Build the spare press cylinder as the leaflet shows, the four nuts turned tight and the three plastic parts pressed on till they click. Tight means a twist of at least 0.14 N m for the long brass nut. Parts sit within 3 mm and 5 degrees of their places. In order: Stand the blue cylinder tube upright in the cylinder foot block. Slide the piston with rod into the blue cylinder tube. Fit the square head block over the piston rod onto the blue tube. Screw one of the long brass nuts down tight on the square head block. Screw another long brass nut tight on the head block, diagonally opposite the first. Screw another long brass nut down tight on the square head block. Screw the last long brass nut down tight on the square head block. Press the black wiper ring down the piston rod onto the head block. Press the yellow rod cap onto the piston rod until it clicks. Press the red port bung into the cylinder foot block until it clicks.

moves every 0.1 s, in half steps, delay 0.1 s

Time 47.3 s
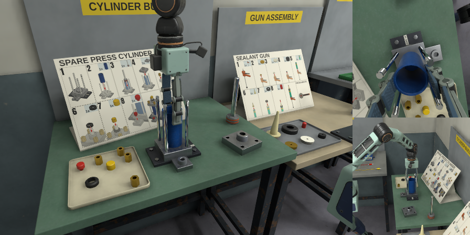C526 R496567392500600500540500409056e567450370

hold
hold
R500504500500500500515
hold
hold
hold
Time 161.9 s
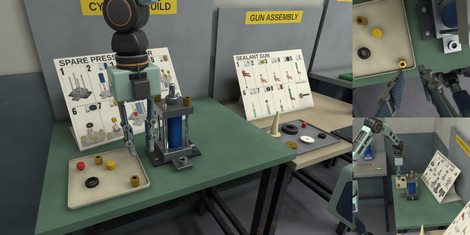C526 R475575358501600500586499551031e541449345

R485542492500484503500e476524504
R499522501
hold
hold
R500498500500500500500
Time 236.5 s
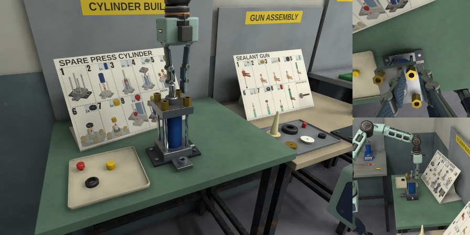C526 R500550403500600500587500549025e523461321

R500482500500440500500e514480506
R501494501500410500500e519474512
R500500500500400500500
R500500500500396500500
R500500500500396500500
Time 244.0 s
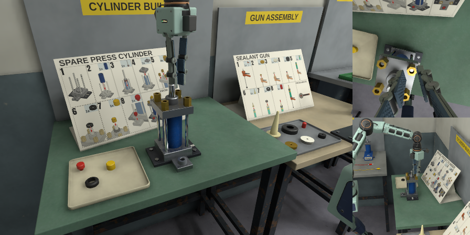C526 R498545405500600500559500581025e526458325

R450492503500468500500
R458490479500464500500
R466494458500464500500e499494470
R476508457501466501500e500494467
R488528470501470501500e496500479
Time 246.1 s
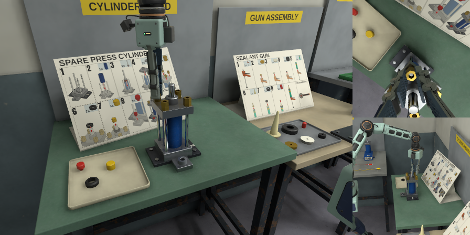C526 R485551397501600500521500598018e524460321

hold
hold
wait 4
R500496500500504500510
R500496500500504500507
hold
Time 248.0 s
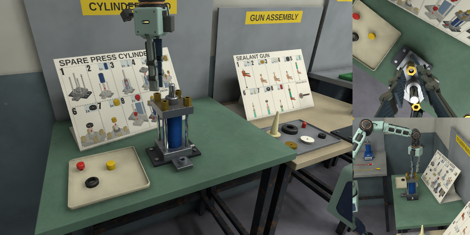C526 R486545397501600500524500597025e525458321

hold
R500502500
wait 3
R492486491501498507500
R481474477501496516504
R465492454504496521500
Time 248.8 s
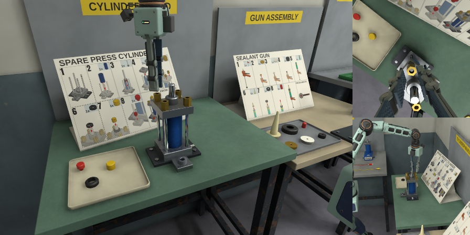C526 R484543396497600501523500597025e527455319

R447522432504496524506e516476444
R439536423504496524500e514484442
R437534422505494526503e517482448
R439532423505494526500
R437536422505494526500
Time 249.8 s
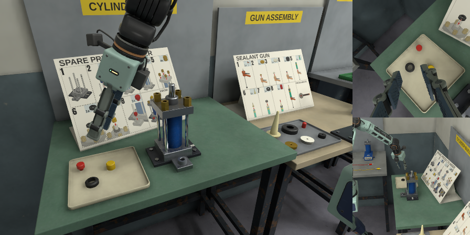C526 R455565359450587505513501599041e532449304

R496592496504496524503e458546531
R499576501504496519500e454558510
R498558504504496516500
R498528504
R500508503
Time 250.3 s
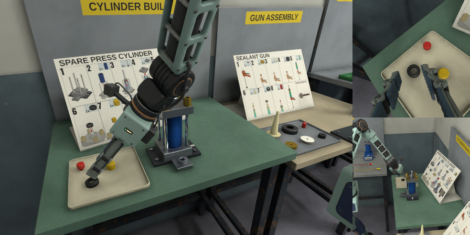C526 R454585357436576506509500600044e523461308

hold
R500500500
hold
R492510500501500501500
R482522501
R476530501
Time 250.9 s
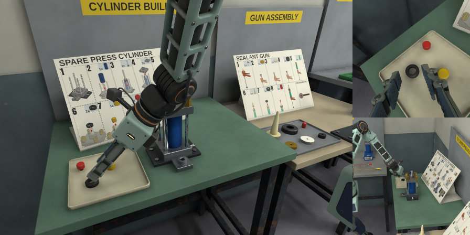C526 R453587358435576506509500600044e521464307

R474530502
R477526502
R481520504
R490512501
hold
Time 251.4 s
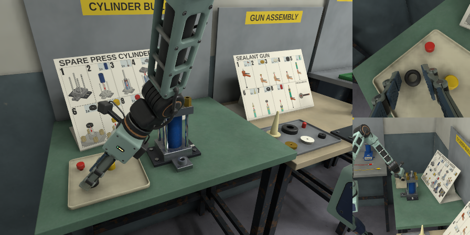C526 R447594358435576506509500600044e517470309

hold
hold
R500500500499500501471
hold
hold
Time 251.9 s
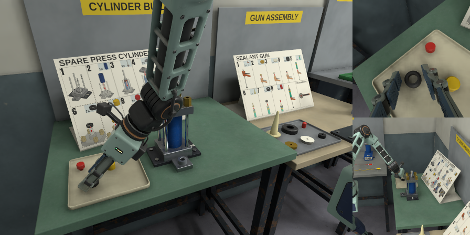C526 R447594358434575506509500600041e517470309

hold
hold
hold
hold
hold
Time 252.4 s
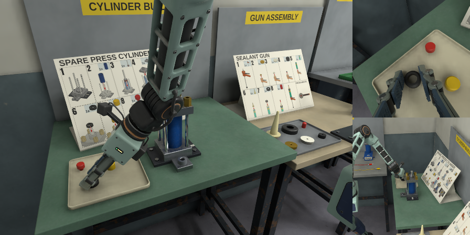C526 R447594358434575506509500600031e517470309

hold
hold
R500474500
R500446500500496500500
R501422501500494500500e535438505
R503408503500494500500e545430507
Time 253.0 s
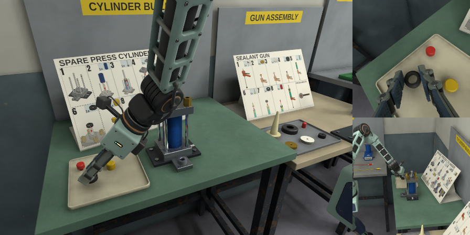C526 R447586358434575505507500600031e522462310

R514406509500492500500e552428514
R528408521500492500500e556432522
R543420531499492499500e554440526
R557434540499492499500e550450527
R565444546500492500500e546460528
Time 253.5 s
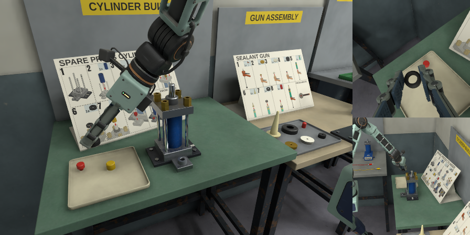C526 R454562363434575500500500600031e537444315

R569448547499492501500e546464528
R571452549499494499500e543470528
R571452552499494499500e540472525
R572452550500492500500e539476524
R571452549500492500500
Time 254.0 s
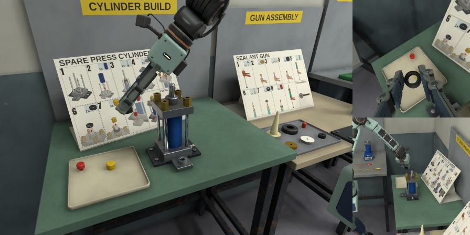C526 R473548376434575496494500600031e549435322

R572452550500492500500
R571452552500492500500
R569454550499494499500
R564460544499494499500
R543490531500494500500e499504520
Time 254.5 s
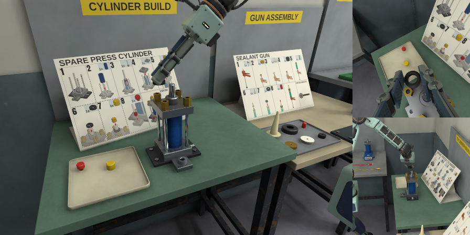C526 R493535390435575491487501599031e559431328

R515520513e480514516
R500524503500498500500
hold
hold
R500500500
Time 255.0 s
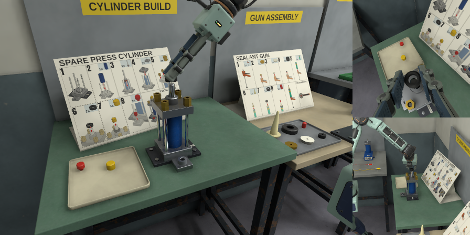C526 R497537393435575489484501599031e556433331

hold
R500504500
R500510500
R500512500
R500512500
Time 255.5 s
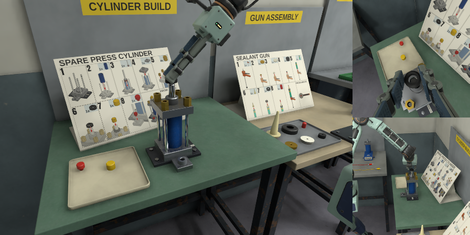C526 R497538393435575489484501599031e555434331

R500512500
R500512500
R500510500
R500512500
R500512500
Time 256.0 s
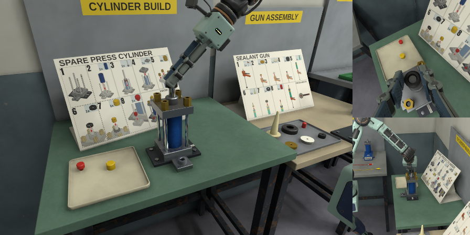C526 R497542393435575489484501599031e553435332

R500512500
R500512500
R500512500
R500512500
R500510500
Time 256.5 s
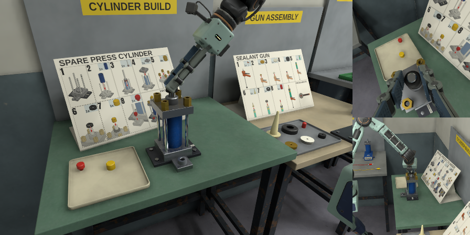C526 R497545393435575489484501599031e552436334

R500510500
R500512500
R500512500
R500512500
R500512500
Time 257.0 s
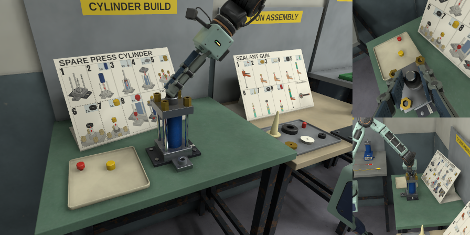C526 R497548393435575489484501599031e551437335

R500512500
R500516500
R500520500
R499524499
R499526499
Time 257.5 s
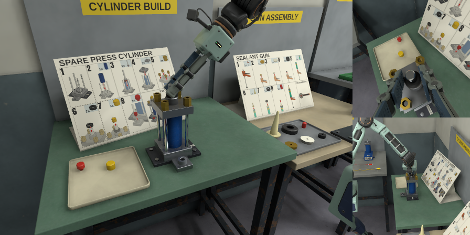C526 R497548393433574489484500599031e550438336

R500528500
R500532500
R499536499
R497504503500500497500
R499502501499500496500
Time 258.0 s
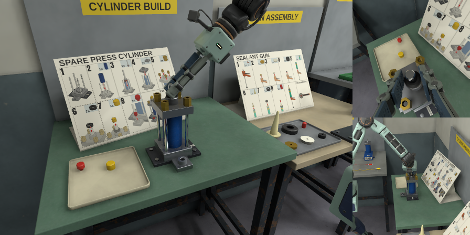C526 R497548393433573489484500599031e551438336

hold
hold
hold
hold
R500502500499500496500
hold
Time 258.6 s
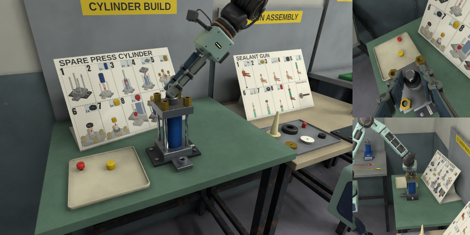C526 R497548393434574489484500599031e551438336

R500500500
R500496500
hold
hold
R500500500500500500500
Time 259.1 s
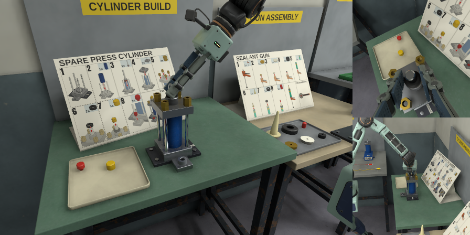C526 R497548393435575489484500599031e551437335

hold
hold
hold
R500500500500500500511
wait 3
R503496500
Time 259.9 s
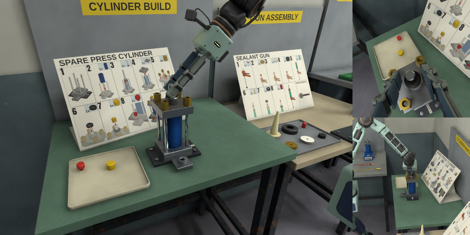C526 R497548393435575489484500599042e551437335

R507482502
R511470500
R511466500
R510472502
hold
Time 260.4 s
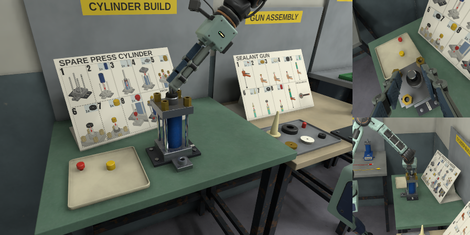C526 R500541393435575489484500599042e556434333

R501498499
R500500500
R500500500
R500490500500502500500
R500468500500506500500
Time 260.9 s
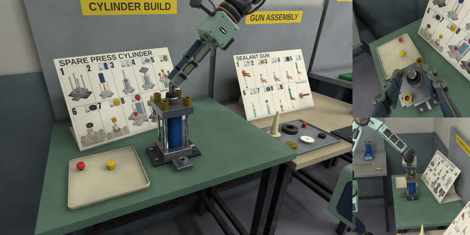C526 R500540393435575490485500599042e557433333

R487456493500512500500
R460472475500518500500
R432498460500520500497e506490456
R421518454500518500500e487500460
R419528452500518500500
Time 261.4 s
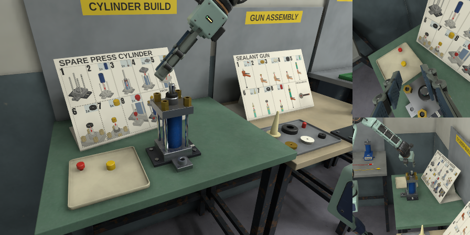C526 R487536386434575499499500600039e560429322

R419530452500518500500
R421536451500518500500
R426546454500518500500
R436560461501520501500e446530471
R449574469501520501500e434540468
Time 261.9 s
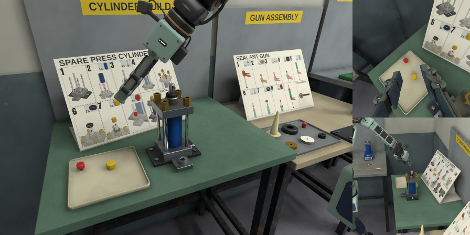C526 R467548373435576511517501598039e550434315

R464586479500520500497e429550468
R479594489500520500500e423562468
R490600495501518501500e422572464
R499596501501516501500e428578464
R503588503501516501500
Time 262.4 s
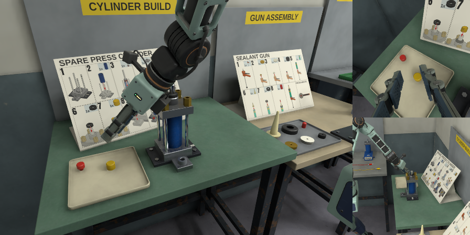C526 R462573370439576522534500594036e530452306

R501566501501512501500
R500542500500508500500
R500518500
hold
hold
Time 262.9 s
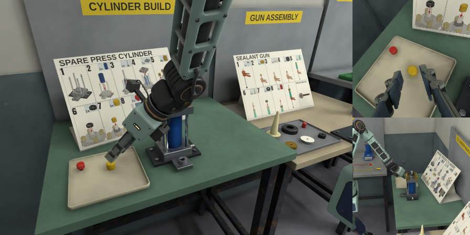C526 R462583370440575526541500591036e523461302

R490512504
R481524509501500499500
R476532512
R474530511
R478526509
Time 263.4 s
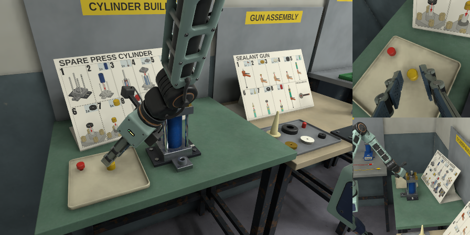C526 R457589373441576527541499591036e519467304

R486518505
R494508503
R499504501
hold
hold
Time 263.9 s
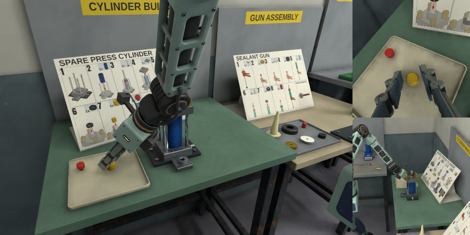C526 R455592373440576527541499591036e517470305

R500498500500498500473
hold
R501500501500500500500
hold
hold
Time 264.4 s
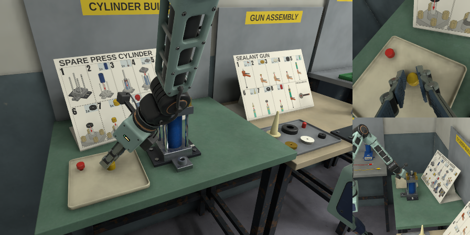C526 R455592373440576527540499592023e518470305

hold
hold
hold
R500474500
R500442500
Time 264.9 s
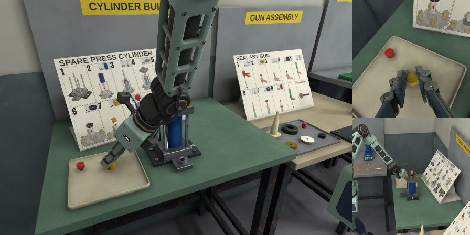C526 R455590374440575527540499592022e518468305

R501416499
R504404502500498500500e557416517
R515400508500492500500e567414530
R531402515500484500500e575416545
R546418523499474499500e573432555
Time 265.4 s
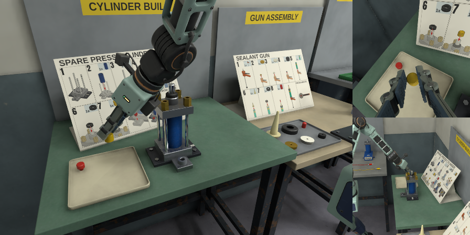C526 R459564375439575523534499594022e535446312

R557430529497468500500e568446554
R568436532500464500500
R570444530500462500500
R573444533499462499500
R571446532499462499500
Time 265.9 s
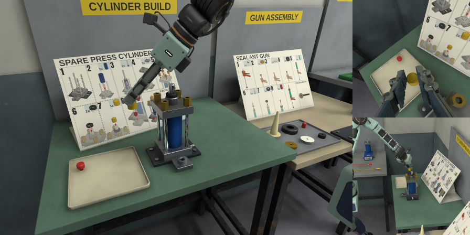C526 R476546383434575502502499600022e552434324

R571446532499464499500
R571446532499462499500e517498533
R571446532499462499500e510502534
R566454529499466499500e506506538
R545486521499476501500
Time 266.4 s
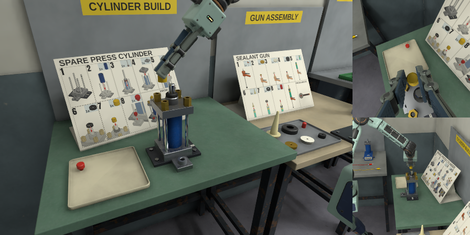C526 R495532392438576481469499595022e557433333

R521518511499488501500
R504522502
hold
R500502500
hold
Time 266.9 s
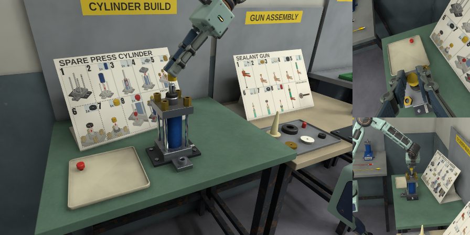C526 R498534393438575477464500593022e556435337

hold
R500504500
R500508500
R500512500
R500512500
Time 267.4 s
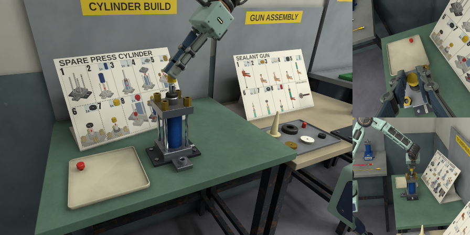C526 R498536393438575477464500593022e555435337

R500512500
R499512501500498500500
R499510501
R500512500
R500510500
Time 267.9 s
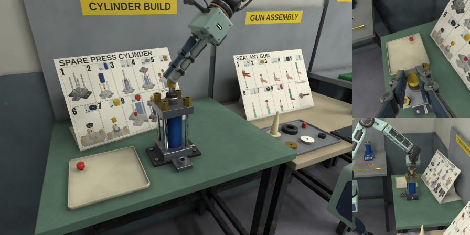C526 R497539393439575476464500593022e554437339

R500512500
R500512500500500500500
R500518500
R500520500
R500524500
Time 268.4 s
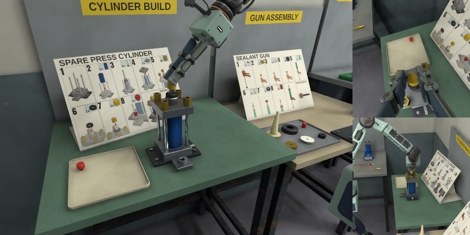C526 R497540393437574476464499593022e553437340

R499526501
R499528501
R499530501
R499534499
R497504503500500500500
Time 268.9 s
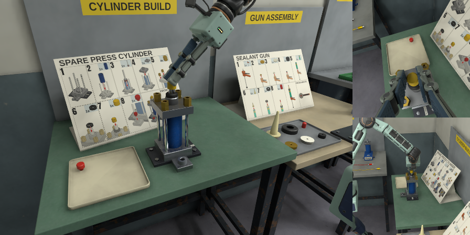C526 R497540393437573476464499593022e553438341

R497504503500500497500
hold
hold
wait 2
R500504500501500499500
hold
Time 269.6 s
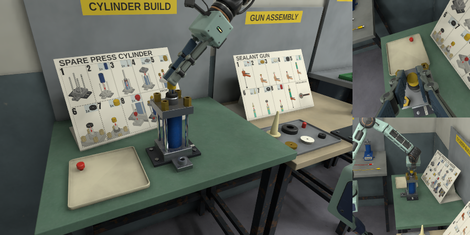C526 R497540393438574476464500593022e554437340

hold
R500502500
R500498500
R500498500500500497500
hold
hold
